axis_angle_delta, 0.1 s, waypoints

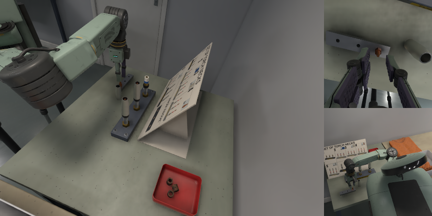R 471 283 76, 0 0 -100, 43 -91 -1, 28. Base. Camera 899 -192 526, -26 65 -71, 86 49 14

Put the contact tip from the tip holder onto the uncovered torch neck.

position: 0.0 0.0 -1.6; rotation: -0.09 0.25 -0.96 0.3
base: 0.0 0.0 0.0
